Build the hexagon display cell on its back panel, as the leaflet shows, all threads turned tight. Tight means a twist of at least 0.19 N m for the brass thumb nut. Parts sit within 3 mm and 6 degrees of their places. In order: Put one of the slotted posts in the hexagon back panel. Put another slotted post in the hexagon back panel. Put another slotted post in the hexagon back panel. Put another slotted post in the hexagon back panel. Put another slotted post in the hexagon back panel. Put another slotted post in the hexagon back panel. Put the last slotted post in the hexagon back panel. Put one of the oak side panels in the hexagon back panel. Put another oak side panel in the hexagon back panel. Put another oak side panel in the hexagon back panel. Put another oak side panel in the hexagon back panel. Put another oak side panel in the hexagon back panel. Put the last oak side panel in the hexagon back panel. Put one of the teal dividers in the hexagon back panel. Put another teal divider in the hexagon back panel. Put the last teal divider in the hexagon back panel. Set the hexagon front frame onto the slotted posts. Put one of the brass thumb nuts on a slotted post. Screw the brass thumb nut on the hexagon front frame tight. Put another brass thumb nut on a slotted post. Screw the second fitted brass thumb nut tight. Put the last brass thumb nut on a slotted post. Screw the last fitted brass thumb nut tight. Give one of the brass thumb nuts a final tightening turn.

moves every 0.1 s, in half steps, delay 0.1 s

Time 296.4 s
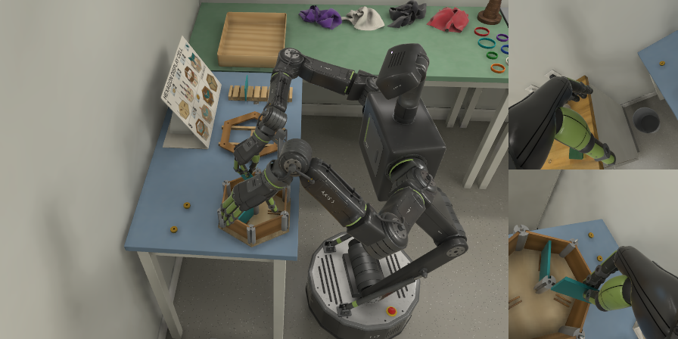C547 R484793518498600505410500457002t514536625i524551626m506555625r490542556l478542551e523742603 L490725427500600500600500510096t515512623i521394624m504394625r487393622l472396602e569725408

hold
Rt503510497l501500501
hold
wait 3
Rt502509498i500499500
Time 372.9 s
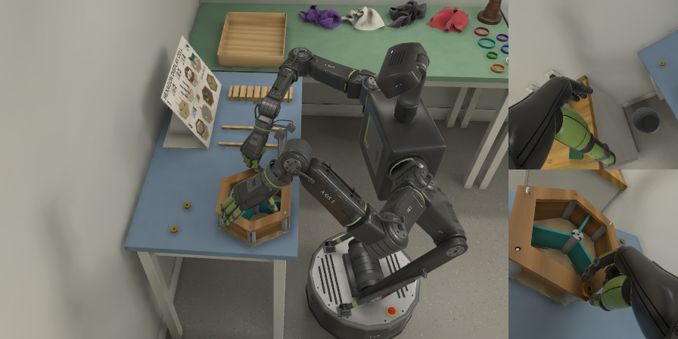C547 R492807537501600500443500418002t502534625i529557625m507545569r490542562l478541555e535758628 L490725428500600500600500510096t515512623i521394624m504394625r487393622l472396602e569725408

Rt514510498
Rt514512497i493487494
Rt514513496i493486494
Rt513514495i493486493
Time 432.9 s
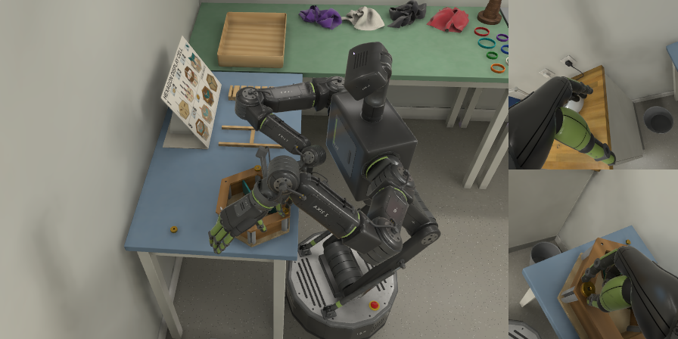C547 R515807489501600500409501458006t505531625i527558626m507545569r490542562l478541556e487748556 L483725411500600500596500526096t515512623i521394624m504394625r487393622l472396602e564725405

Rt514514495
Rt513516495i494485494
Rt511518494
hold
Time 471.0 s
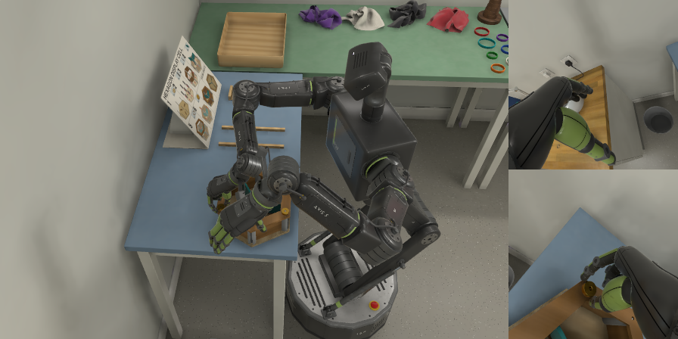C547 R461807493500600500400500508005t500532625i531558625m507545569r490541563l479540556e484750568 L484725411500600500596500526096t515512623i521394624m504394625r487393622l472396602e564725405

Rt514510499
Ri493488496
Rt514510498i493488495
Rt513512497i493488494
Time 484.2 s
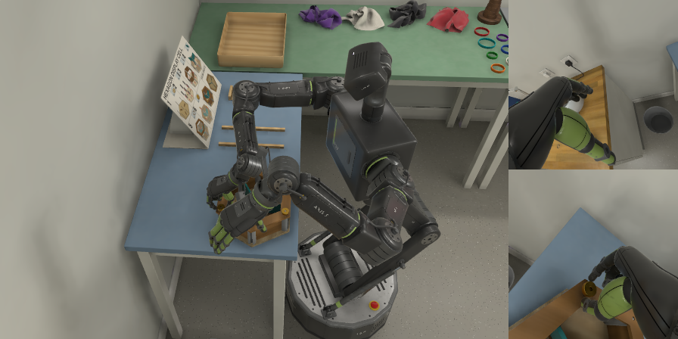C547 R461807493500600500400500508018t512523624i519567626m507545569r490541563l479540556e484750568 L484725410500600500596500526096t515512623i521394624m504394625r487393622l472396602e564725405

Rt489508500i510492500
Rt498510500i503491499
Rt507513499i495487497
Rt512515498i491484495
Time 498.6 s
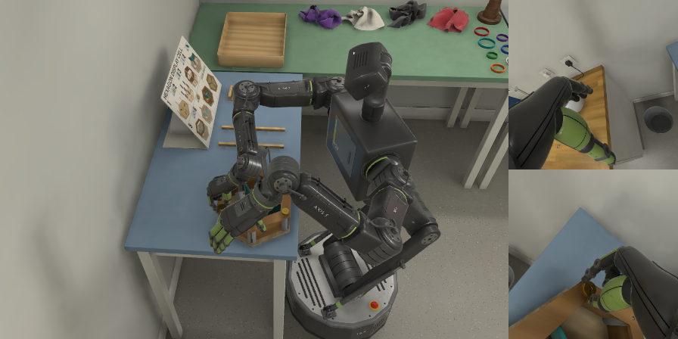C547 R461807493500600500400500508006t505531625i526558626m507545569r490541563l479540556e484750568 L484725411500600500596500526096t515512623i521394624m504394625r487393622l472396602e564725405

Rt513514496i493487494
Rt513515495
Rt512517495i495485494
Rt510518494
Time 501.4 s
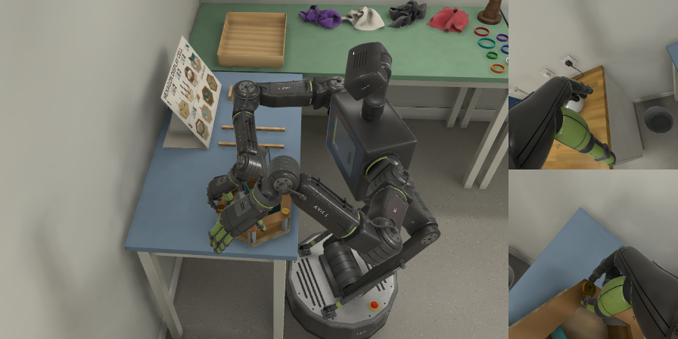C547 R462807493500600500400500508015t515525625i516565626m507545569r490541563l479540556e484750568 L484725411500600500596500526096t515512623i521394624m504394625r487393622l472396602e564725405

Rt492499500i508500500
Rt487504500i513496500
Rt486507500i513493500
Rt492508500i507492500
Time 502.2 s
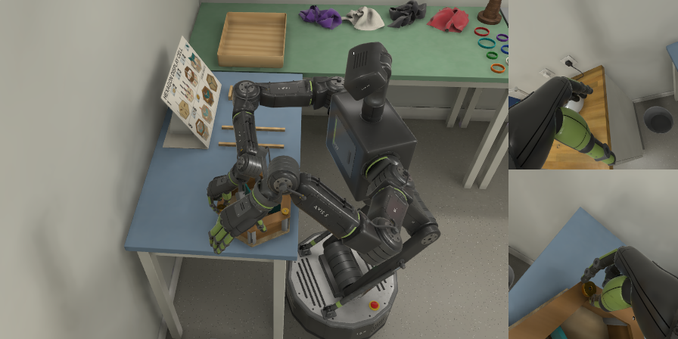C547 R462807493500600500400500508002t501533624i528556625m507545569r490541563l479540556e484750568 L484725411500600500596500526096t515512623i521394624m504394625r487393622l472396602e564725405

Ri494488495
Rt515510498
Rt514512497i494487494
Rt514514495i493487493
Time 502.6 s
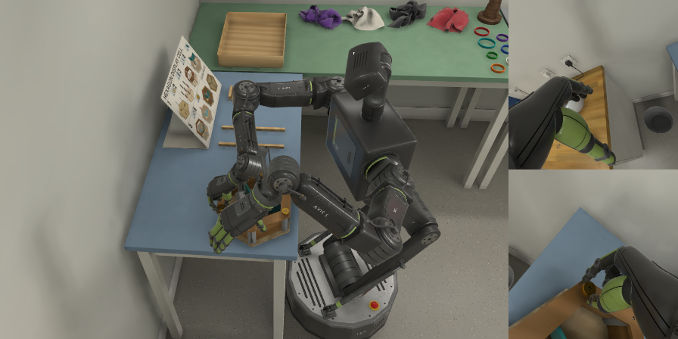C547 R461807493500600500400500508006t505531625i527558626m507545569r490541563l479540556e484750568 L484725411500600500596500526096t515512623i521394624m504394625r487393622l472396602e564725405

Ri493486493
Rt512516495
Rt510517494i497484494
Rt509518494
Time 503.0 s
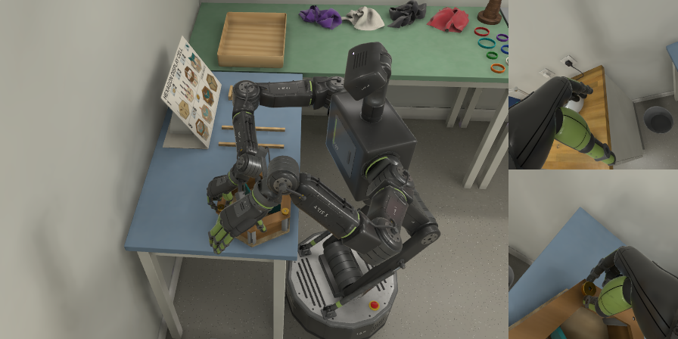C547 R461808493500600500400500508011t513528625i518562626m507545569r490541563l479540556e484750568 L483725411500600500596500526096t515512623i521394624m504394625r487393622l472396602e564725405

Rt502498500i497502500
Rt500496500i499504500
Rt498496500i500504500
Rt494498500i506502500
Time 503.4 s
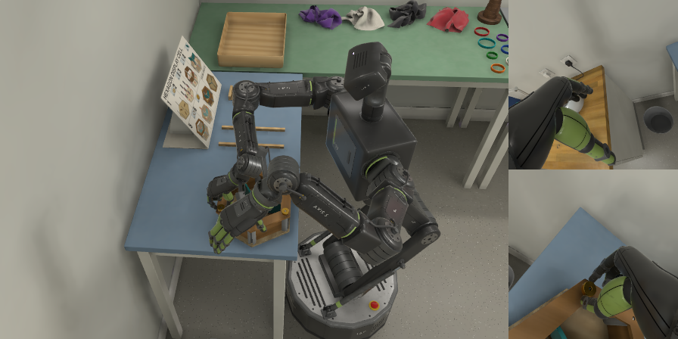C547 R462807493500600500400500508015t515525625i515565626m507545569r490541563l479540556e484750568 L484725411500600500596500526096t515512623i521394624m504394625r487393622l472396602e564725405

Rt488502500i511498500
Rt486506500i514494500
Rt489508500i510492500
Rt498509500i503491499
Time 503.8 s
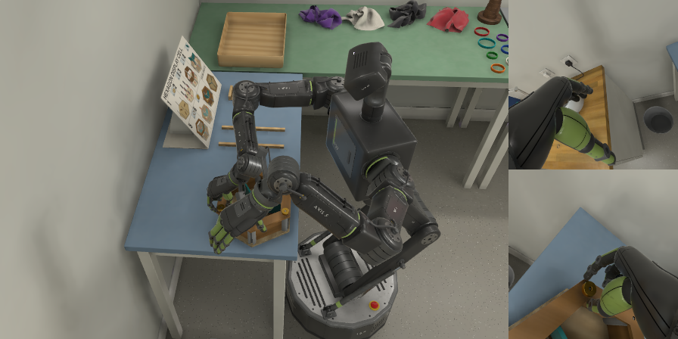C547 R462807493500600500400500508010t500528625i530561626m507545569r490541563l479540556e484750568 L484725411500600500596500526096t515512623i521394624m504394625r487393622l472396602e564725405

Rt507513499i495487497
Rt512515497i491484494
Rt514510499i492488496
Rt514510498i493488495
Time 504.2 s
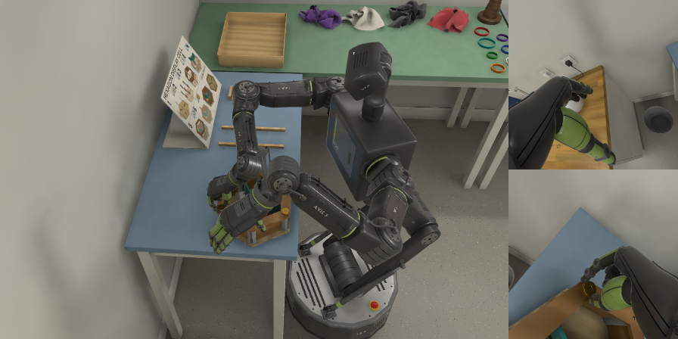C547 R462807493500600500400500508002t502534624i529556625m507545569r490541563l479540556e484750568 L484725411500600500596500526096t515512623i521394624m504394625r487393622l472396602e564725405

Ri494488495
Rt513512497i494487494
Rt513514496i493487494
Rt513515495
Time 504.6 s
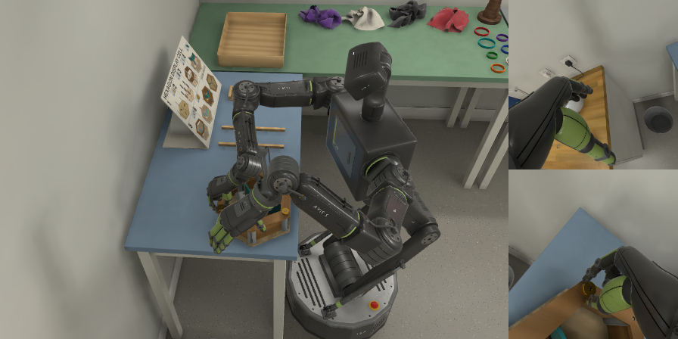C547 R461807493500600500400500508007t506530625i526559626m507545569r490541563l479540556e484750568 L483725411500600500596500526096t515512623i521394624m504394625r487393622l472396602e564725405

Rt512516494i494485493
Rt511517494
Ri498484494
Rt501500500i498501500
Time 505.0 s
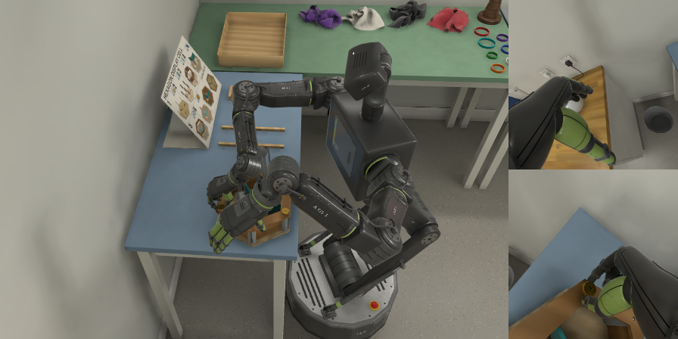C547 R461808493500600500400500508011t515527625i517562626m507545569r490541563l479540556e484750568 L483725411500600500596500526096t515512623i521394624m504394625r487393622l472396602e564725405

Rt499497500i499504500
Rt499496500i499504500
R501498501t496497499i503502499
Rt491500500i509499500
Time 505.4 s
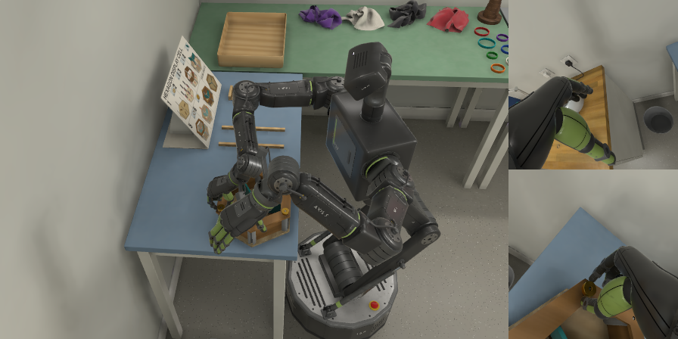C547 R462807493500600500400500508016t515524625i516566626m507545569r490541563l479540556e484750568 L484725410500600500596500526096t515512623i521394624m504394625r487393622l472396602e564725405

Rt486504500i513496500
Rt487507500i513493500
Rt494509499i506492499
Rt504512499i498489498
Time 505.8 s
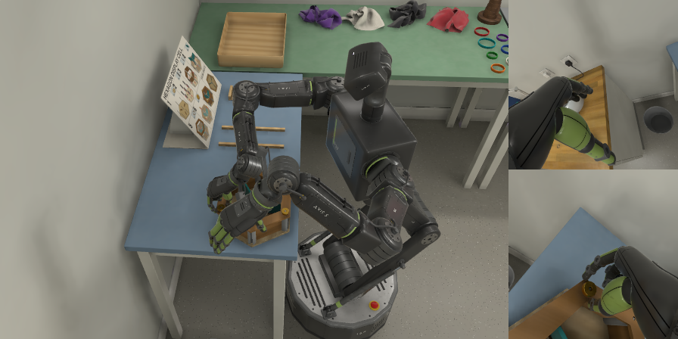C547 R462808493500600500400500508010t500528625i531561626m507545569r490541563l479540556e484750568 L484725411500600500596500526096t515512623i521394624m504394625r487393622l472396602e564725405

Rt511515498i492485495
Rt512515498i491485495
Rt514510499i493488496
Ri493488495
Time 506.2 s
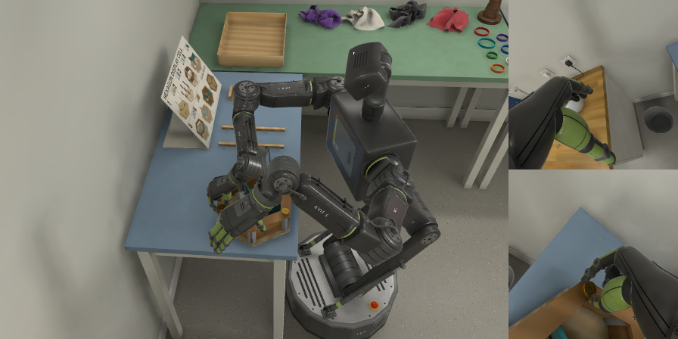C547 R462807493500600500400500508002t502533624i528556626m507545569r490541563l479540556e484750568 L484725411500600500596500526096t515512623i521394624m504394625r487393622l472396602e564725405

Rt515511497i494488494
Ri493487494
Rt514514496
Rt513515495i495486494
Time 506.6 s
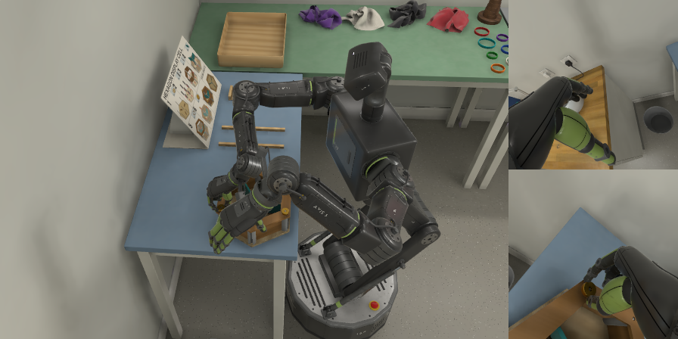C547 R461807493500600500400500508008t507529625i523560626m507545569r490541563l479540556e484750568 L483725411500600500596500526096t515512623i521394624m504394625r487393622l472396602e564725405

Rt512517495i496485494
Rt510518494
hold
Rt500498499i498502499
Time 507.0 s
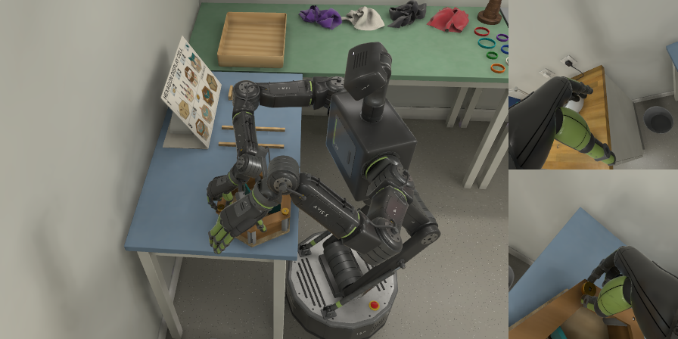C547 R461808493500600500400500508011t517528625i516562626m507545569r490541563l479540556e484750568 L484725411500600500596500526096t515512623i521394624m504394625r487393622l472396602e564725405

Rt498495500i499505500
Rt497496500i501504500
Rt492498500i506501500
Rt488503500i512497500
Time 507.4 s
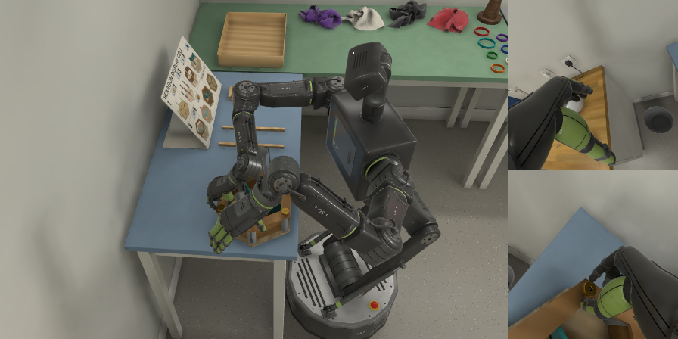C547 R462808493500600500400500508017t514524625i517567626m507545569r490541563l479540556e484750568 L484725410500600500596500526096t515512623i521394624m504394625r487393622l472396602e564725405

Rt486507500i514494500
Rt490508500i509492500
Rt500510499i501490498
Rt509514498i494486496
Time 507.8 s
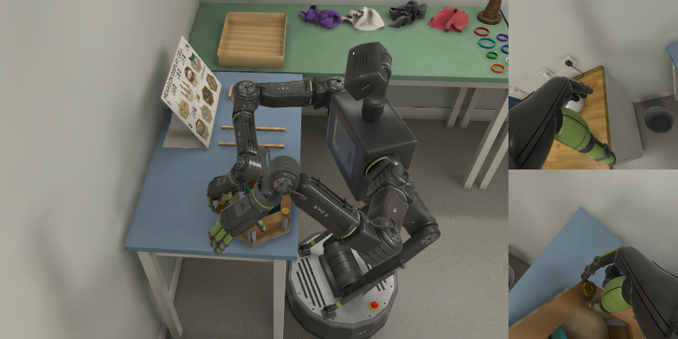C547 R462808493500600500400500508007t499530625i531560626m507545569r490541563l479540556e484750568 L484725411500600500596500526096t515512623i521394624m504394625r487393622l472396602e564725405

Rt513515497i491484494
Rt514510499i493488496
hold
Rt514510498i493488495
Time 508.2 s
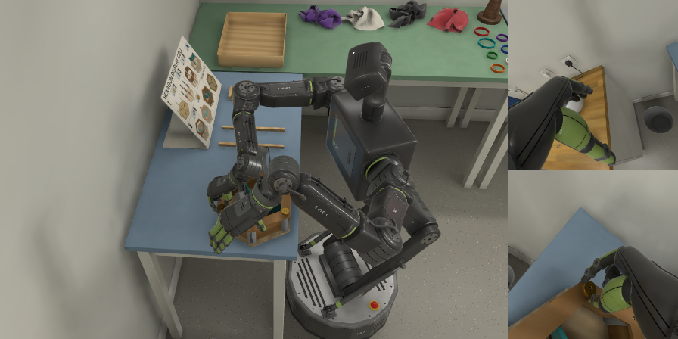C547 R461808493500600500400500508004t503532625i528556626m507545569r490541563l479540556e484750568 L484725411500600500596500526096t515512623i521394624m504394625r487393622l472396602e564725405

Rt514512497i492488494
Rt514513496
Rt513515495i494486493
Rt512517495
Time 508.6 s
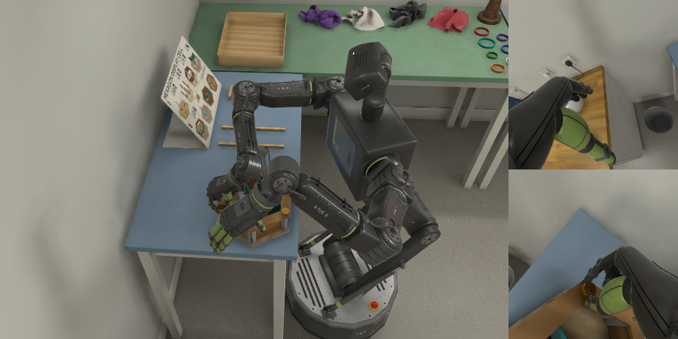C547 R461808493500600500400500508009t508529625i523560626m507545569r490541563l479540556e484750568 L483726411500600500596500526096t515512623i521394624m504394625r487393622l472396602e564725405

Rt511517495i496484494
Rt510518494i498484494
Rt503499500i497501500
Rt500496500i500504500
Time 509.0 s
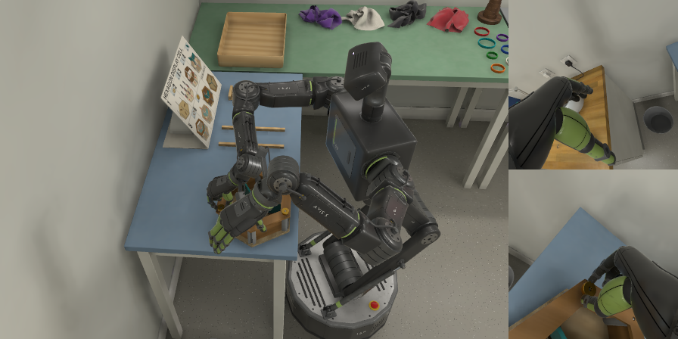C547 R461808493500600500400500508011t516527625i515563626m507545569r490541563l479540556e484750568 L484725411500600500596500526096t515512623i521394624m504394625r487393622l472396602e564725405

Rt499496500i501504500
Rt495497499i504502499
Rt489501500i510499500
Rt485505500i513495500
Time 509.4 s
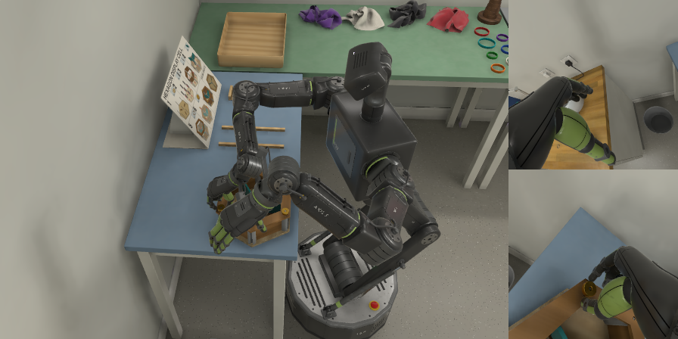C547 R462808493500600500400500508017t510523624i520566625m507545569r490541563l479540556e484750568 L484725410500600500596500526096t515512623i521394624m504394625r487393622l472396602e564725405

Rt488507500i512493500
Rt496509499i504491499
Rt506513499i496488497
Rt512516498i492484495
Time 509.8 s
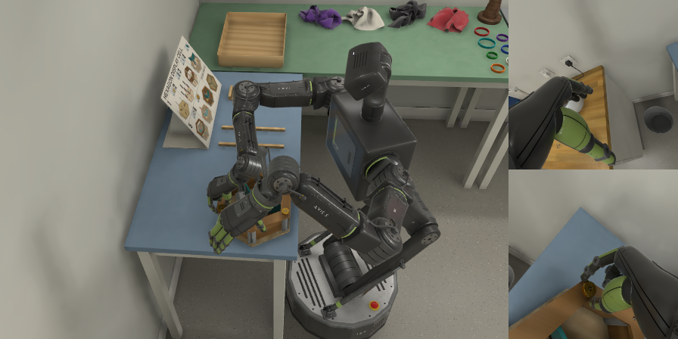C547 R462808493500600500400500508005t500532624i530558625m507545569r490541563l479540556e484750568 L484725411500600500596500526096t515512623i521394624m504394625r487393622l472396602e564725405

Rt515510499i493488496
Rt514510499
Rt514510498i493489495
Rt513512497i493488494
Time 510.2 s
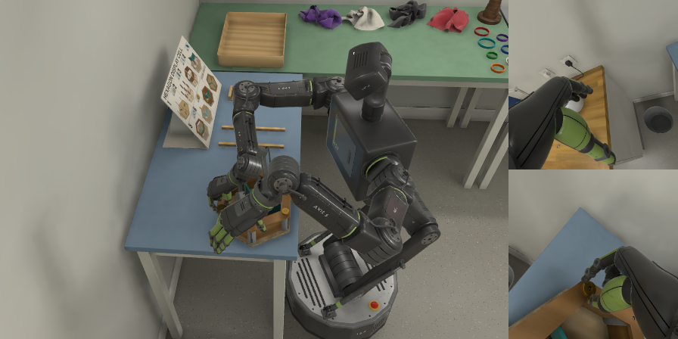C547 R462807493500600500400500508004t504531625i528557626m507545569r490541563l479540556e484750568 L484725411500600500596500526096t515512623i521394624m504394625r487393622l472396602e564725405

Rt513513496i493487494
Rt513515495i493487494
Rt513516495
Ri496485494
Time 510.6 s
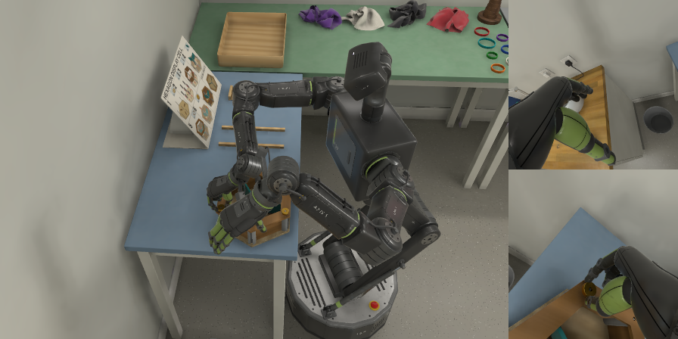C547 R461808493500600500400500508010t509528625i521561626m507545569r490541563l479540556e484750568 L483726410500600501596500526096t515512623i521394624m504394625r487393622l472396602e564725405

Rt511518494i498484494
Rt505517494
Rt503510497i500491497
Rt502500499i500501499
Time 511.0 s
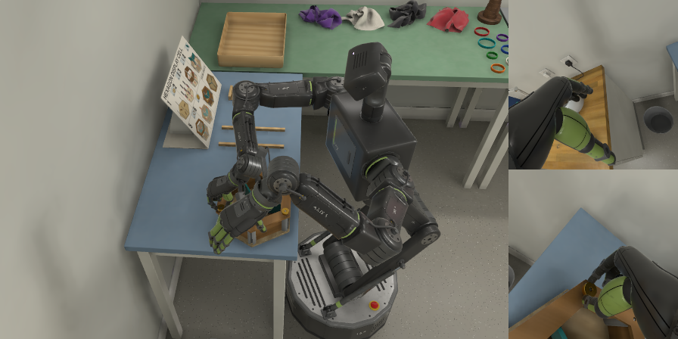C547 R461808492500600500400500508011t513527624i516562626m507545569r490541563l479540556e484750568 L483726410500600501596500526096t515512623i521394624m504394625r487393622l472396602e564725405

R503498506t502496500i499505500
Rt502496500
hold
Ri500501500
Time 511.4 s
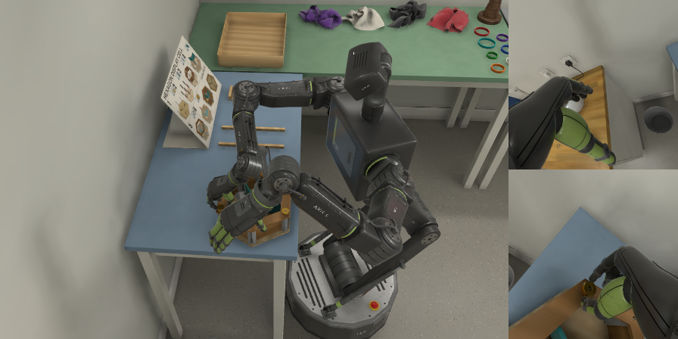C547 R462808493500600500400500508017t515524624i515566626m507545569r490541563l479540556e484750568 L484725411500600500596500526096t515512623i521394624m504394625r487393622l472396602e564725405

hold
hold
Rt500501500i500502500m500499504r500500502l500499501
Rl500499503
Rt500499500i500504500m500499504
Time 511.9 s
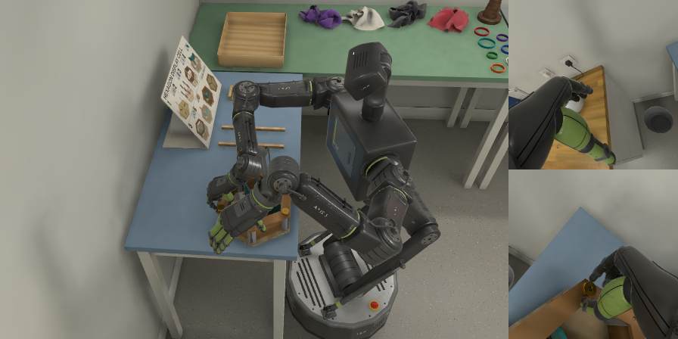C547 R461808493500600500400500508018t515523624i515567625m507545570r490541563l479540557e484750568 L484725410500600501596500526096t515512623i521394624m504394625r487393622l472396602e564725405

R503488503t500497500i500504500r500499501
R501476501r500499501
R500468503
R501468504
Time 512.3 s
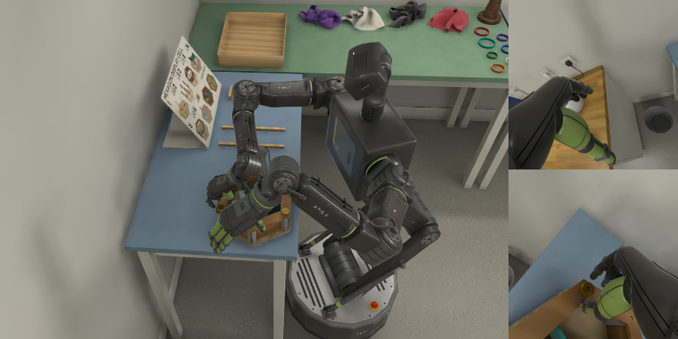C547 R461805493500600500400500508022t515521624i516572626m507544574r490540566l478539559e484748568 L484725411500600500596500526096t515512623i521394624m504394625r487393622l472396602e564725405

R503478503
hold
hold
hold
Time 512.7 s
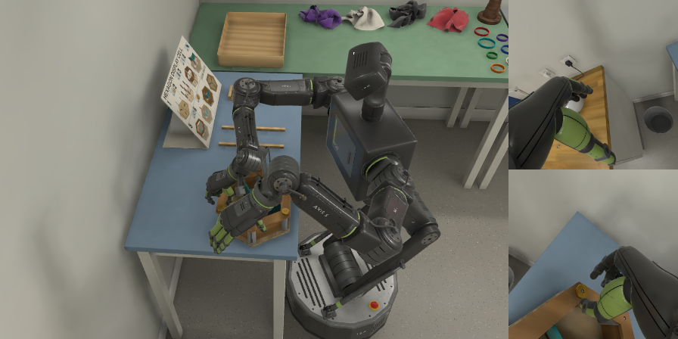C547 R462801493500600500400500508022t515521624i516572626m507544574r490540566l479539559e485747568 L484725411500600500596500526096t515512623i521394624m504394625r487393622l472396602e564725405

Rt500498501i500503501m499500502
Rt500490502i501513502m499499514
Rt500479501i503523501m498515536
Rt500473498i505526498m498547546
Rt500477497i506518497m501560533
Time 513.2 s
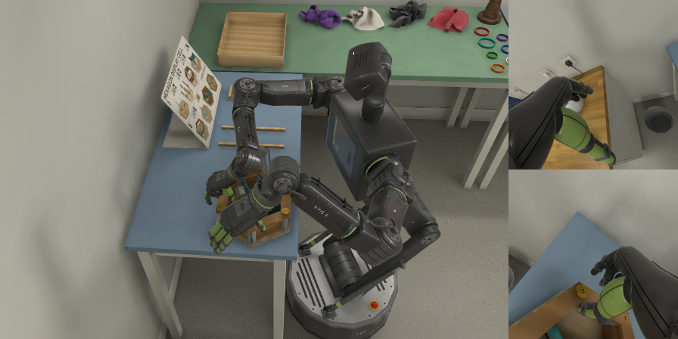C547 R462801493500600500400500508040t515510626i517586628m505544592r490540566l479539559e485747568 L484725411500600500596500526096t515512623i521394624m504394625r487393622l472396602e564725405

Ri505511498m502541513
Rm502522501
hold
Rt500502501i501497501m500498500
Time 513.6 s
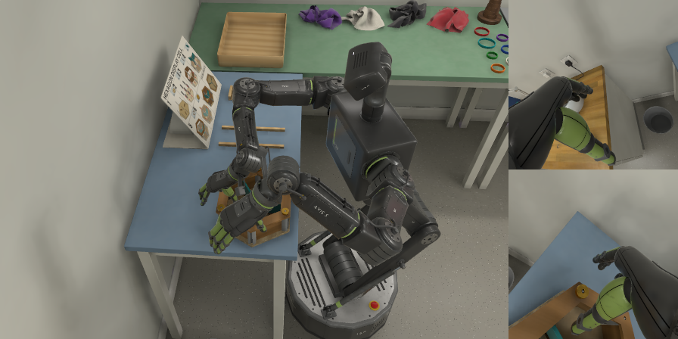C547 R462801493500600500400500508096t515488623i523606624m506602626r490540566l479539559e485747568 L484725411500600500596500526096t515512623i521394624m504394625r487393622l472396602e564725405

R501496504499496499500t500512502i500487501m500489500e500494503
R501496504500488500500m500489500e500492508
R500498503500480500500t500513501i500491500m500489500
R501500501500476500500i501492499m500488500
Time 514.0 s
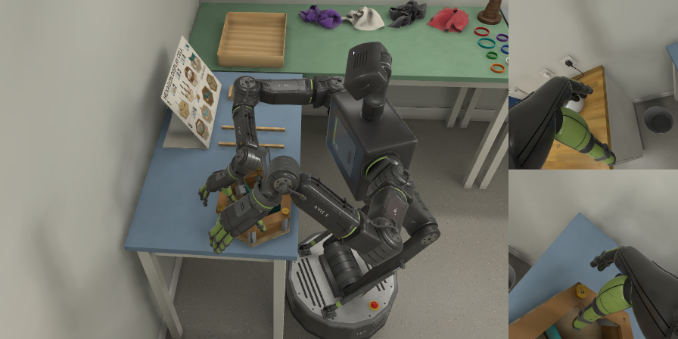C547 R461801493500600500400500504083t515496624i523593626m506595626r490540566l479539559e485746569 L484725410500600501596500526096t515512623i521394624m504394625r487393622l472396602e564725405

R503498503499470501500i500490500m500488500
R503498503499466501500t500503498i500490499m500488499
R501498504500464500500t500507499i500496500m500495500
R501498501500464500500t500510500i500495500m500496500
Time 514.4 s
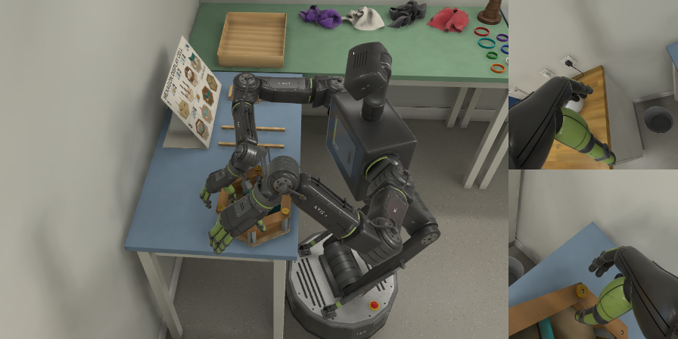C547 R462801493500600500402500479059t515506625i524581625m506579625r490540566l479539559e484747577 L484725411500600500596500526096t515512623i521394624m504394625r487393622l472396602e564725405

R501498501499464499500t500501500i500499500m500499500
R503496503499464499500t500504500i500495500m500495499r500500499e501500530
R501496504499464501500t500504500i500498500m500499500r500500501
R500496503499464501500
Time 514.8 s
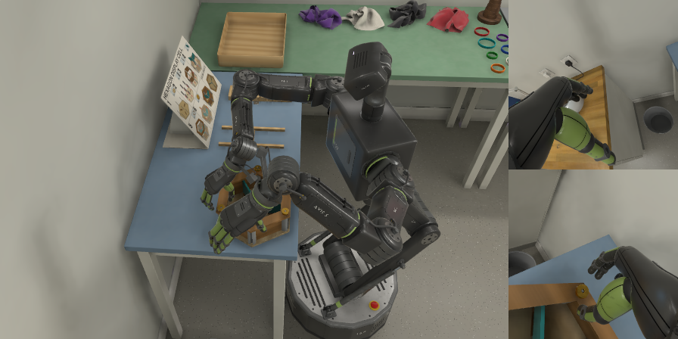C547 R462801493501600500410501456052t515511625i524578625m506577625r490540565l479539559e484748582 L484725411500600500596500526096t515512623i521394624m504394625r487393622l472396602e564725405

R503498503500464500500t500502500i500499500m500501500r500500501
R501498501500464500500t500507499i500496499m500497499r500500498l500500499
R500498503500464500500t500502500i500501500m500501500r499500500l501500500
R501498504499464499500i500501500
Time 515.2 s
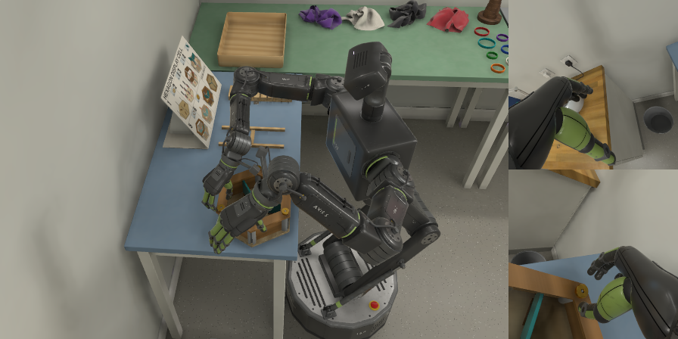C547 R462801493500600500426501433044t515516624i524575625m506576625r490540566l478539559e484749587 L484725411500600500596500526096t515512623i521394624m504394625r487393622l472396602e564725404

R503498503497464500500r500500501l500500501
R501498501499464501500
R500498503500464500500e500504503
R501498504500464500500
